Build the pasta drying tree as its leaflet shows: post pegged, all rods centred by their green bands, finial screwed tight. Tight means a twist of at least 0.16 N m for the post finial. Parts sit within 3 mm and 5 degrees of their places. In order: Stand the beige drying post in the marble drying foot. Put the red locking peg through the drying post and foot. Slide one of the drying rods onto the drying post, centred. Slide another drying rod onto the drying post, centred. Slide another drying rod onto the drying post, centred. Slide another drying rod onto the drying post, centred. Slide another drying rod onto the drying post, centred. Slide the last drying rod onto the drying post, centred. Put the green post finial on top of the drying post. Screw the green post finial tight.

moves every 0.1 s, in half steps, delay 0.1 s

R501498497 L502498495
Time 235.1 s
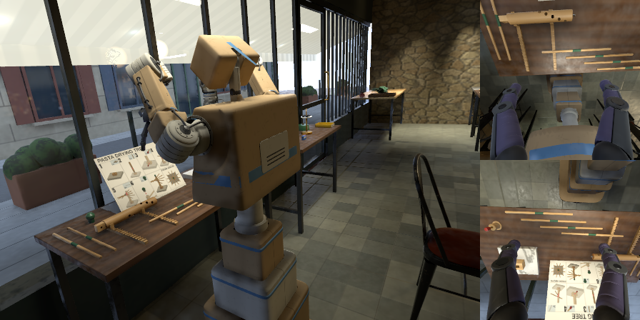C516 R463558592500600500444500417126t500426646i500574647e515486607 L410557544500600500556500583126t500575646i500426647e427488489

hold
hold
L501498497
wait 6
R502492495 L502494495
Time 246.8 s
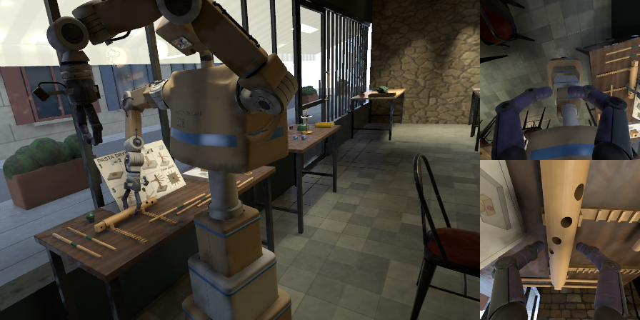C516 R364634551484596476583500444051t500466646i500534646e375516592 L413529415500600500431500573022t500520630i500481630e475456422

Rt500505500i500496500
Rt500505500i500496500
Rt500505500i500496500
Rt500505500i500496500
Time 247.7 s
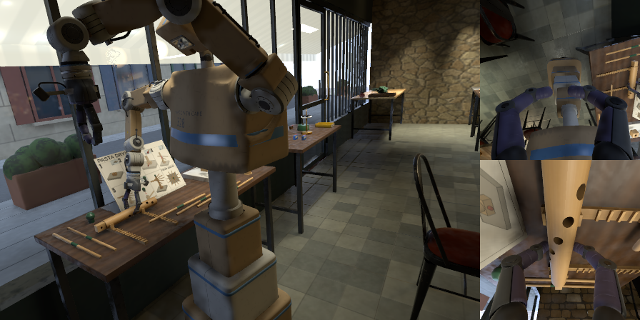C516 R364635551484596476583500444034t500476646i500526646e375516592 L413529415500600500431500573022t500520630i500481630e475456422

Rt500524490i500464484
hold
hold
R503482501
R503466501
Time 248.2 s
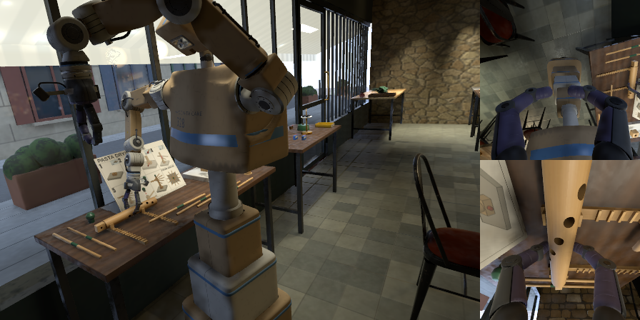C516 R364635551484596476583500444033t500477645i500526646e375516592 L413529415500600500431500573022t500520630i500481630e475456422

R504448503e528470530
R508434509e540458535 Le494502501
R519430538503500498500e559448543
R530432566506500494500e566442541
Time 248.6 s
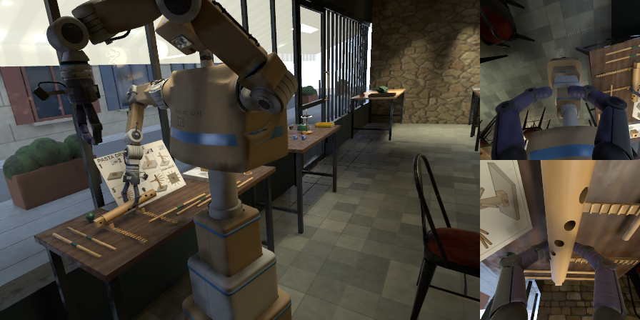C516 R364625552484596476583500444033t500477645i500526646e382509598 L413529415500600500431500573022t500520630i500481630e475455422

R535440574513502486500e558446529
R536446576522502478500
R539450577527502475500
R539452577527502475500
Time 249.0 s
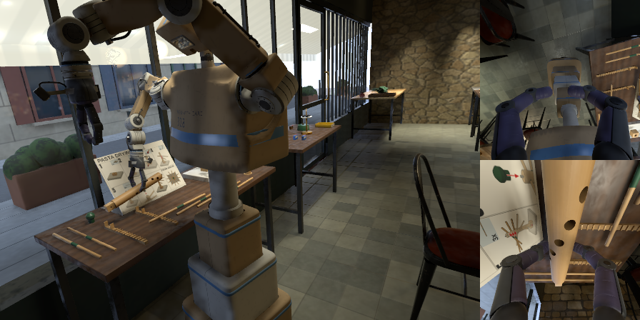C516 R371612568493599486582498443033t500477645i500526646e395497605 L413529415500600500431500573022t500520630i500481630e475456422

R538456575527502475500
R539458577528502477500
R539458577528502477500
R541458578528502477500
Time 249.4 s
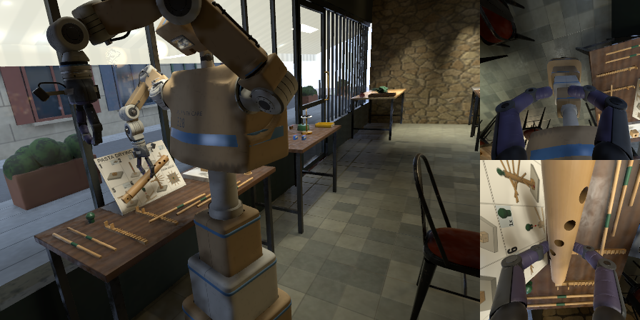C516 R381601588512599509581495441033t500477645i500526646e397488604 L413529415500600500431500573022t500520630i500481630e475456422

R542460579528502477500e491492492
R543462581530502476500e490496494
R542464579531502478500
R543464581531502478500
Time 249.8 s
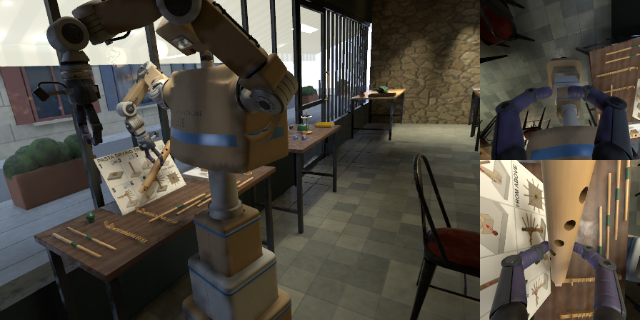C516 R389594603527592527579494439033t500477645i500526646e396486603 L413529415500600500431500573022t500520630i500481630e475456422

R543466581529500479500e470492480
R545468585529500479500e469496481
R546468586529500479500e466502480
R549470587529500479500e464510481
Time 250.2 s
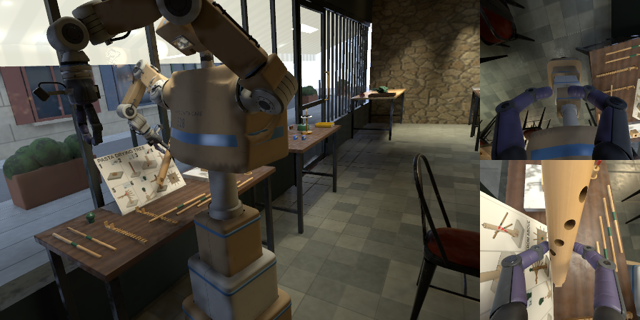C516 R399586625543577548578495437033t500477645i500526646e390484599 L413529415500600500431500573022t500520630i500481630e475456422

R550472589530498481500
R550474589530498481500
R553478590529498482500
R551480591527496483500
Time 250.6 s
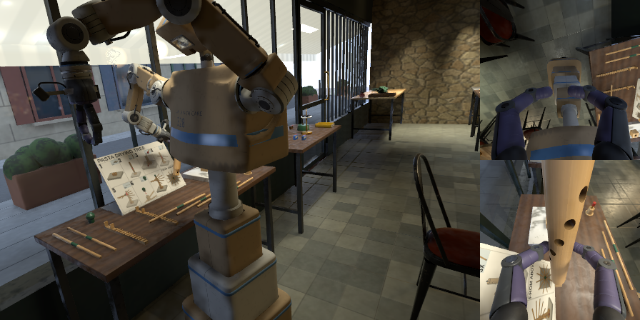C516 R409580642552559561577497437033t500477645i500526646e386487597 L413529415500600500431500573022t500520630i500481630e475456422

R552484592527496483500
R553488590525496484500
R555494589523496487500 L504498500
R555498590517496490500
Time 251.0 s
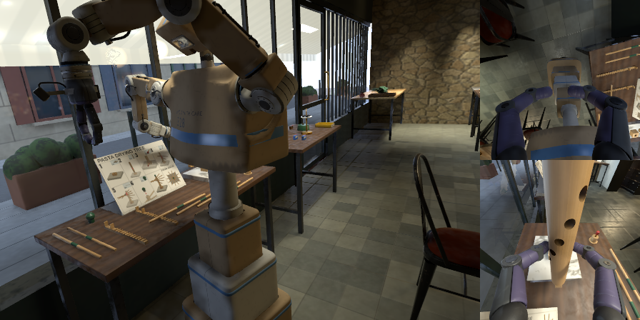C516 R420577663558539572578499438033t500477645i500526646e381498596 L413529415500600500431500573022t500520630i500481630e475456422

R555504590510498494500
R550510584503498498500
R541514569
R532514549
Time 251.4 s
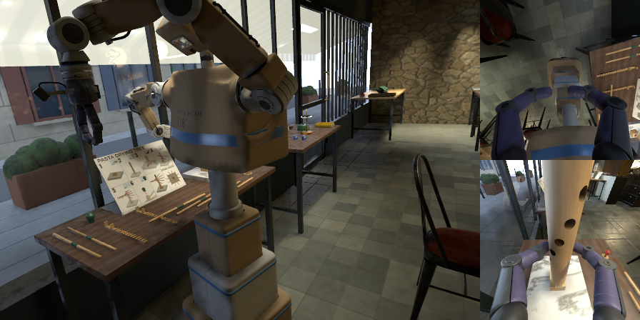C516 R431578682559529575579500438033t500477645i500526646e380515596 L413529415500600500431500573022t500520630i500481630e475456422

R520508523
hold
hold
hold
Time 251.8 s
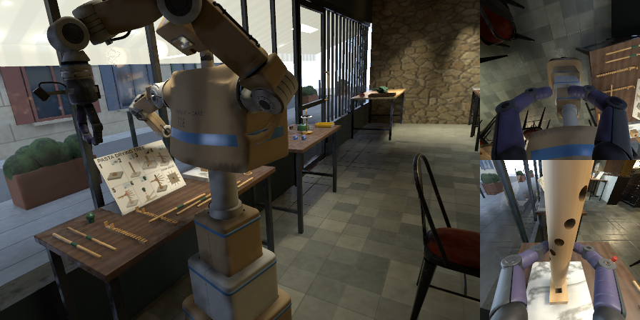C516 R435581689559529576579500439033t500477645i500526646e382522596 L413529415500600500431500573022t500520630i500481630e475456422

hold
hold
R503496501
R501498502
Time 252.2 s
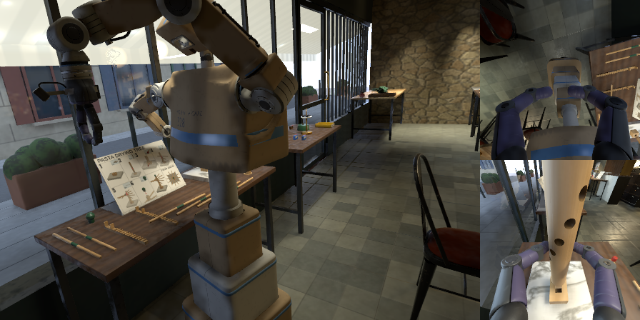C516 R435581689558530576579500439033t500477645i500526646e382522596 L413529415500600500431500573022t500520630i500481630e475456422

hold
hold
hold
R504500495498502501500
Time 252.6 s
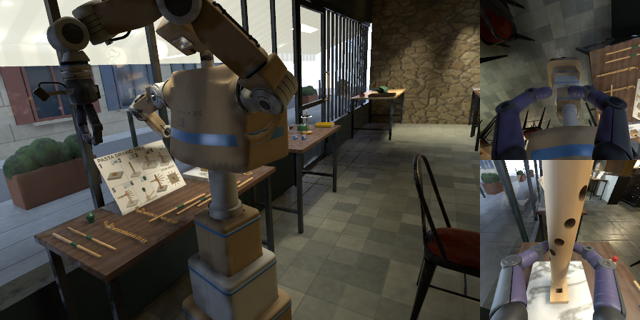C516 R435581689558530576579500439033t500477645i500526646e382523596 L413529415500600500431500573022t500520630i500481630e475456422

R505502493497504502500
R503500494497504504500
hold
hold
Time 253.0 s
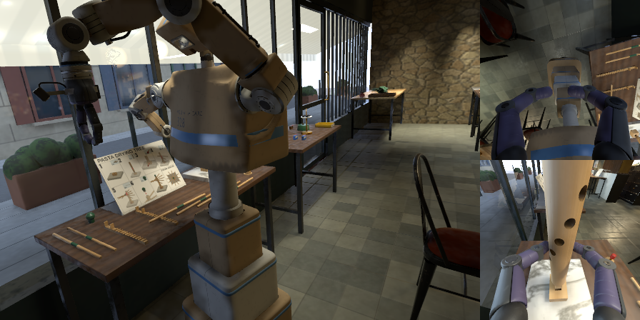C516 R435582688559532574578500437033t500477645i500526646e381522596 L413529415500600500431500573022t500520630i500481630e475456422

hold
R503500501499500498500
R503504501501500497500
R502508499
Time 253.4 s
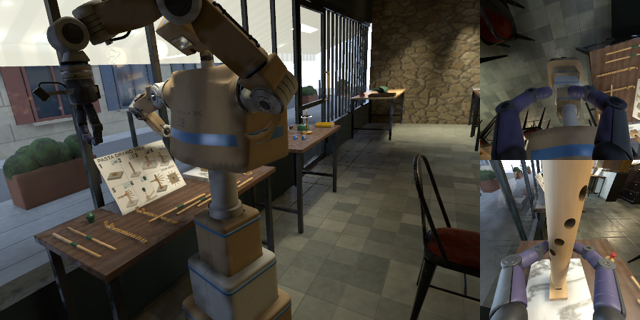C516 R435582688560532574578499437033t500477645i500526646e382522596 L413529415500600500431500573022t500520630i500481630e475456422

R503510498
R503510498
R503510498
hold
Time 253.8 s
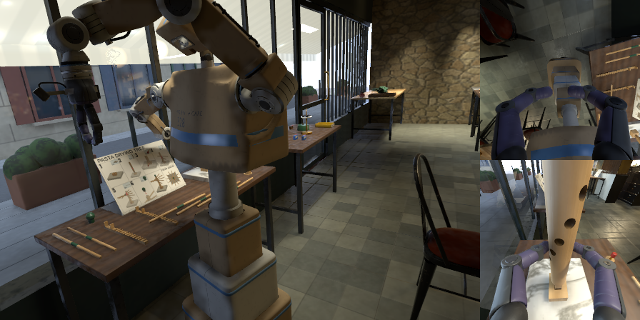C516 R435584688560530574578499437033t500477645i500526646e382525596 L413529415500600500431500573022t500520630i500481630e475456422

R502508499
hold
hold
R502500499
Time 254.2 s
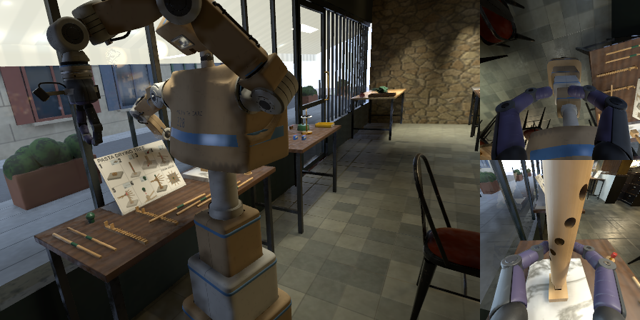C516 R435585688560530574578499437032t500477645i500526646e383526596 L413529415500600500431500573022t500520630i500481630e475456422

R502490499
R503480498
R503474498
R503482498
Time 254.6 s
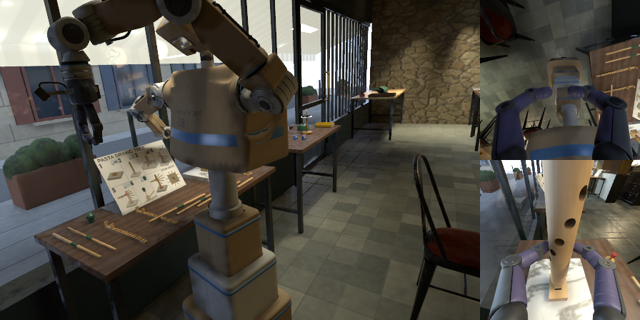C516 R435583688560531574578499437032t500477645i500526646e382524596 L413529415500600500431500573022t500520630i500481630e475456422

hold
Rt500523491i500464483
hold
hold
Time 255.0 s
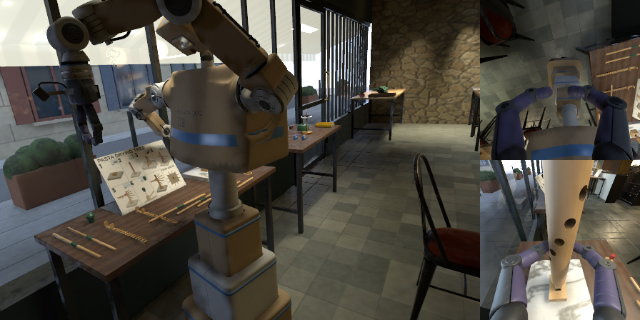C516 R435581688560531574578499437032t500477645i500526646e381522596 L413529415500600500431500573022t500520630i500481630e475456422

R502500499
R502504499499500503500
R502508499
R502512499
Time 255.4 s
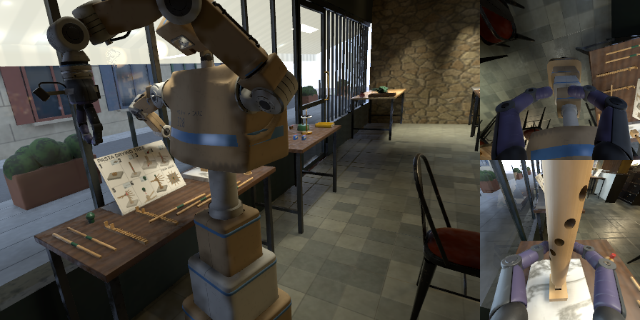C516 R435582688560531574578500437032t500477645i500526646e382522596 L413529415500600500431500573022t500520630i500481630e475456422

R503514498
R504512500
R504506500
hold
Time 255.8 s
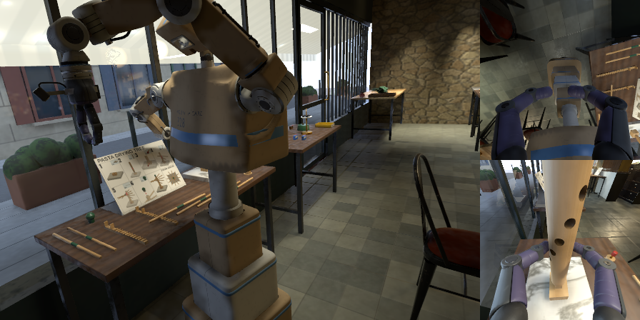C516 R435585688560532574578500437032t500477645i500526646e382525596 L413529415500600500431500573022t500520630i500481630e475456422

R502498499
hold
R502498499
R502508499
R503520498
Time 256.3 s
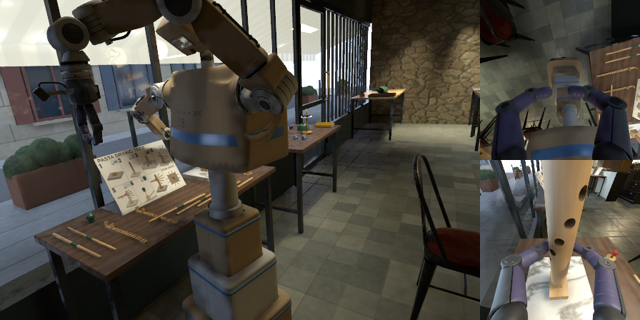C516 R435586688560532574578500437032t500477645i500526646e383526596 L413529415500600500431500573022t500520630i500481630e475456422

R503524498
R504520500
R503514501
R502510499
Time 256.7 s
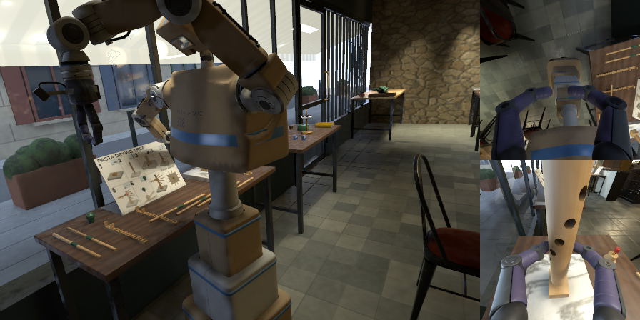C516 R435592688560532574578500437032t500477645i500526646e385532595 L413529415500600500431500573022t500520630i500481630e475456422

R503506498
hold
hold
Rt500519493i500468486
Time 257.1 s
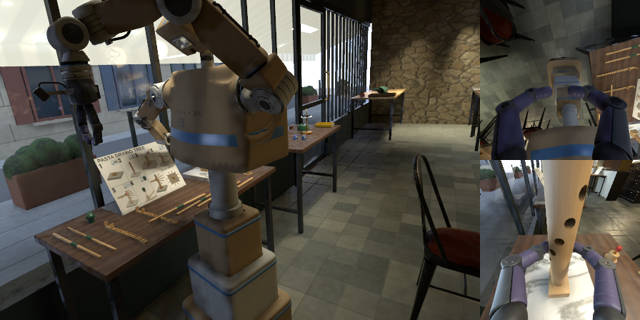C516 R435593688560532574578500437032t500477645i500526646e385533595 L413529415500600500431500573022t500520630i500481630e475456422

Rt500511498i500479493
Rt500491505i500499503
Rt500465505i500527505
Rt500456501i500541502
Rt500461496i500544497
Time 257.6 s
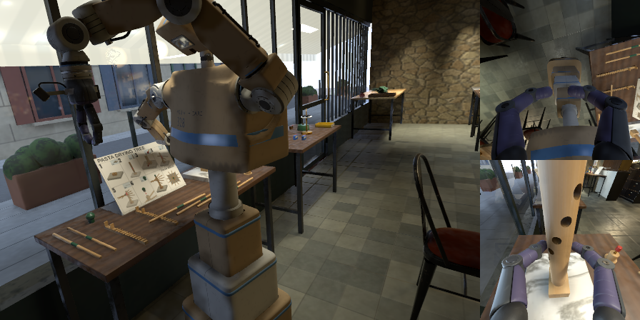C516 R435593688560532574578500437048t500465650i500529649e385533595 L413529415500600500431500573022t500520630i500481630e475456422

Ri500528495
Rt500494498
Rt500498500
Rt500498500
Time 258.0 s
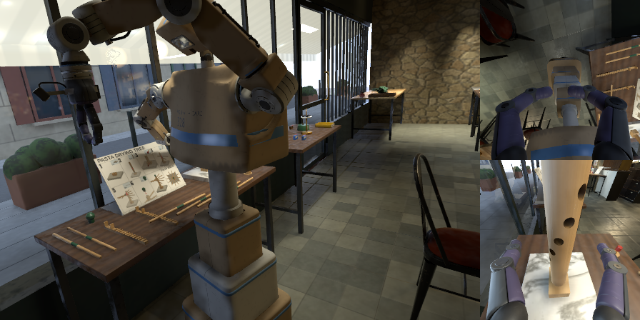C516 R435593688560532574578500437126t500427647i500572647e385533595 L413529415500600500431500573022t500520630i500481630e475456422

Rt500500499i500498500
R496494493t500511499i500488500
R487490482i500488500
R476482465t500511500i500489500
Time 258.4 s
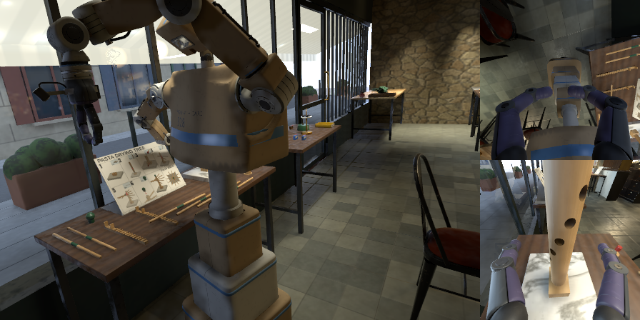C516 R434593688560532574578500437124t500429647i500570647e385533595 L413529415500600500431500573022t500520630i500481630e475456422

R467478454t500508500i500489500
R460472445499506503500t500506500i500489500
R455468440497516506500t500505500i500489500
R460462442496524509500t500505499i500489499
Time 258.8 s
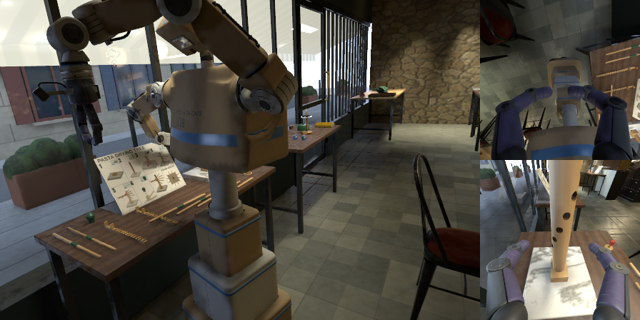C516 R427589678560533573577500436095t500443646i500555647e379521594 L413529415500600500431500573022t500520630i500481630e475456422

R468454442495530512500t500507500i500489495
R478450444495534512500t500508500i500488490
R483446445495536512500t500508499i500487485
R487442445495536512500t500508496i500489488
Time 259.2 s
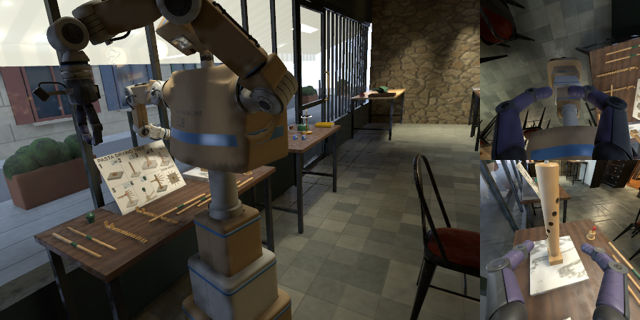C516 R419579664572542556560504420070t500451646i500538640e380503597 L413529415500600500431500573022t500520630i500481630e475456422

R493442447496536509500t500508493i500490493e501458493
R497442449496536509500t500508491i500491498e490466487
R496438447496538509500t500512488i500494500e492466486
R498438448497538506500t500511491i500496500e489470481
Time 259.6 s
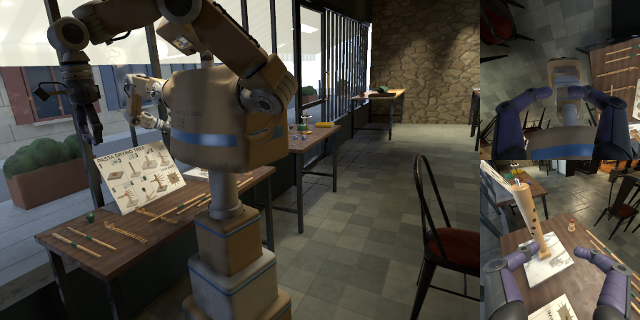C516 R417569653579548538540505409049t500461639i500527631e381494595 L413529415500600500431500573022t500520630i500481630e475456422

R501438449497538506500t500508494e486474478
R502440451497538506500t500505498e482480476
R502438451497538504500t500505500e479486471
R504440450497536504500t500494503i500498499e474488471
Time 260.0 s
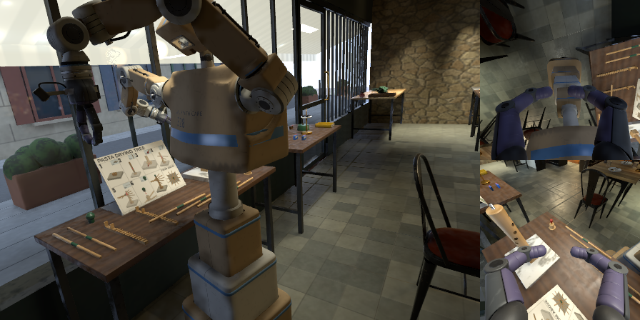C516 R416554640584554511511504401033t500473630i500523631e378485589 L413529415500600500431500573022t500520630i500481630e475456422

R504440450497538504500t500503500i500500499e473494469
R507440450497538502500t500503499e472502470
R508442452496538500500i500501500e475514475
R508450457497532499500
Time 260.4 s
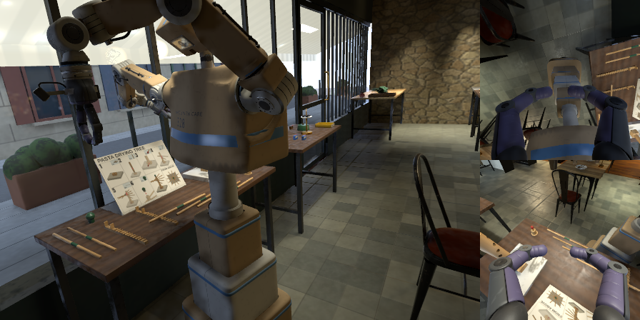C516 R416543630583555491487503401031t500475631i500522630e375482584 L413529415500600500431500573022t500520630i500481630e475456422

R505462465498522501500
R506476478498512501500
R506488490499506498500
hold
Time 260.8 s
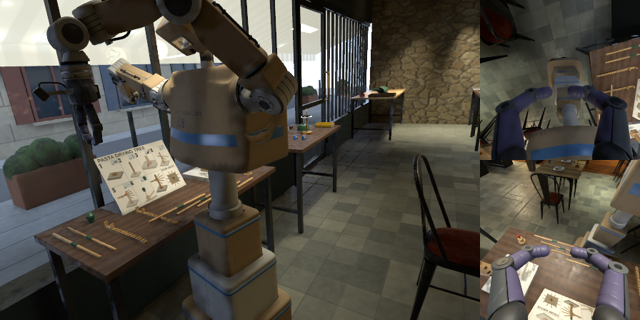C516 R416535622580555477471502404030t500477630i500523630e372482581 L413529415500600500431500573022t500520630i500481630e475456422

hold
hold
hold
R506498499
R508498498
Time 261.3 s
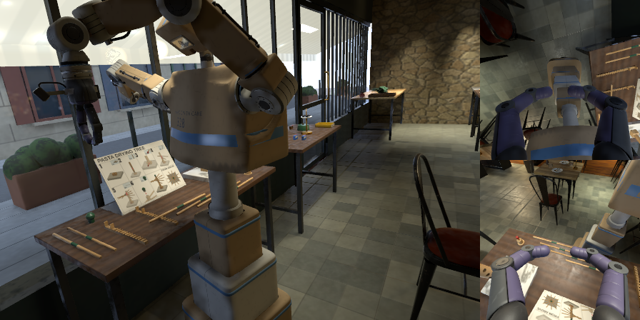C516 R416535622580555476470502405030t500477630i500523630e372483581 L413529415500600500431500573022t500520630i500481630e475456422

R508498498
hold
hold
hold
B495499495
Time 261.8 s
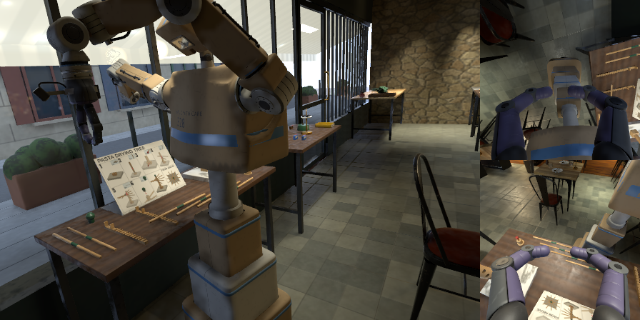C516 R416535622580555475470502405030t500477630i500523630e372482581 L413529415500600500431500573022t500520630i500481630e475456422

B485498481
B473497464
B461496449
B454495440
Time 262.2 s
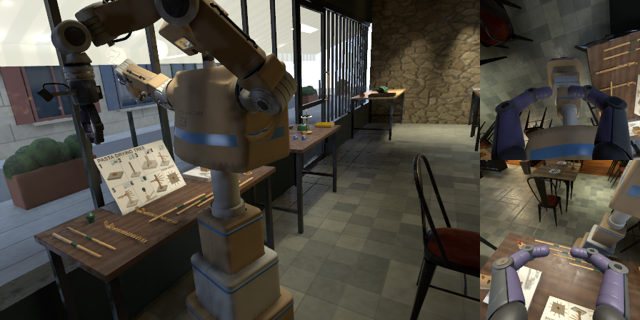C516 R432535633578554469462502407030t500477630i500523630e389483601 L412529426500600500437500578022t500520630i500481630e476455431

B451495436
B450495436
B456495443
B465496454
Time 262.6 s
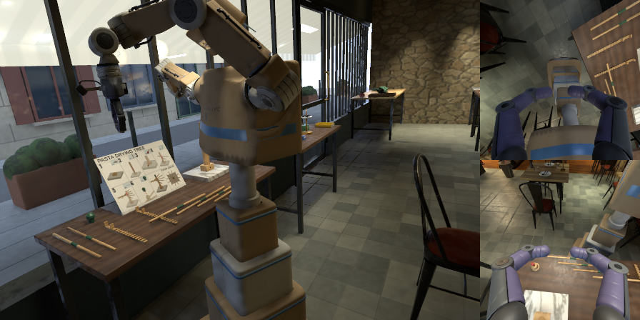C516 R475535656571555455445501416030t500477630i500523630e424482630 L417529457500600500453500588022t500520630i500481630e478456448

B475497468
B489498485
B494496490
B492490483
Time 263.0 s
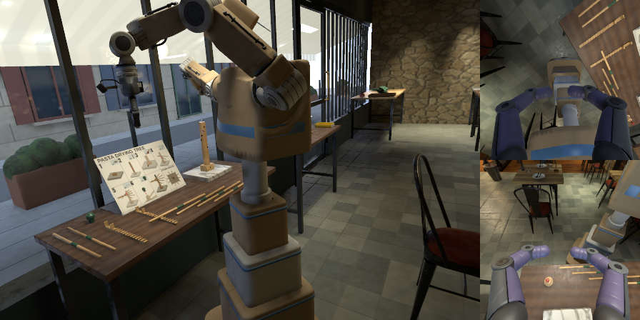C516 R494535662566555449438501421030t500477630i500523630e438482639 L420529469500600500461500592022t500520630i500481630e479456455

B486482470
B480476458
B476472450
B474469444
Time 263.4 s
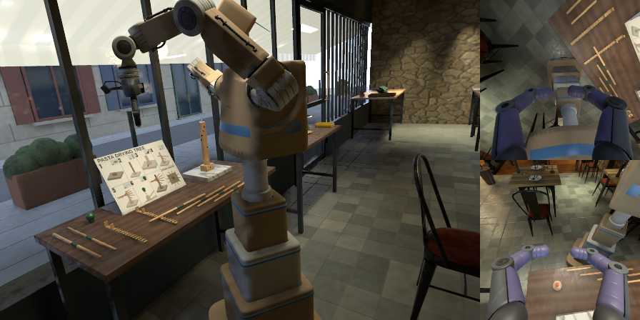C516 R512535673561555443431502428030t500477630i500523630e458483660 L418529489500600500471500596022t500520630i500481630e476456471

B472468442
B473469444
B476472450
B480477459
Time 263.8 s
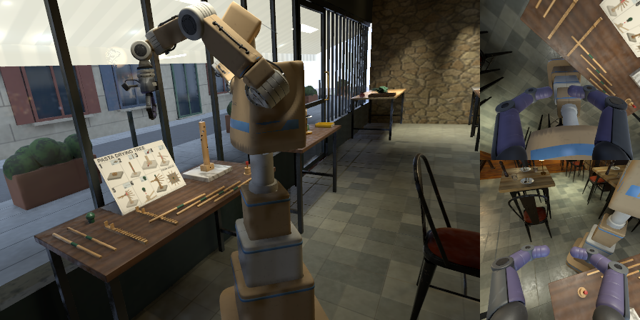C516 R541535686552555434421501439030t500477630i500523630e480482678 L419529518500600500485500599022t500520630i500481630e474456488

B485483470
B493491484
hold
hold
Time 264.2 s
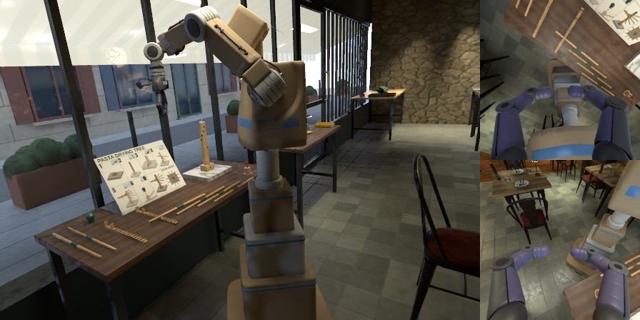C516 R560535692545555429415501447030t500477630i500523630e499481689 L423529536500600500495500600022t500520630i500481630e474456501

hold
hold
hold
hold
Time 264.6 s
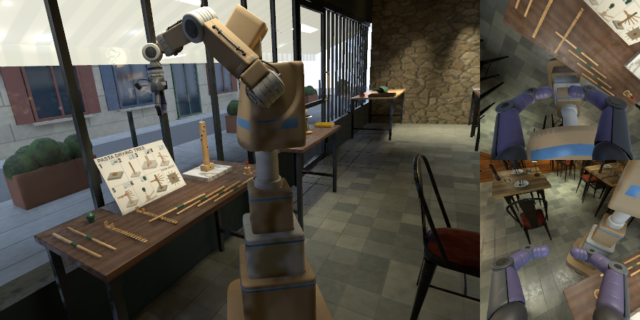C516 R559534691545555430415502447030t500477630i500523630e498482689 L422529535500600500495500600022t500520630i500481630e474456501

hold
hold
R497518490
R491542484500502500500e513496502
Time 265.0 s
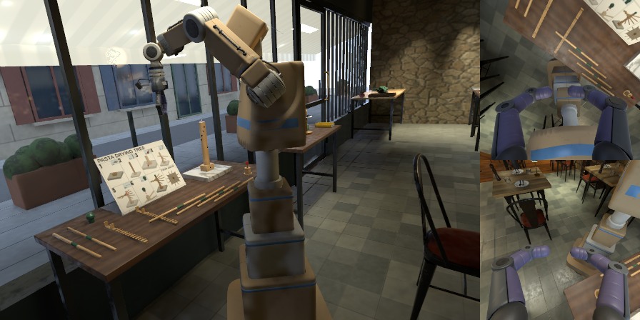C516 R559535691545555430415502447030t500477630i500523630e499482689 L422529535500600500495500600022t500520630i500481630e474456501

R489564476500506500500e521496504
R487582468498510501500e533510509
R485590465498514501500
R485590465500516500500
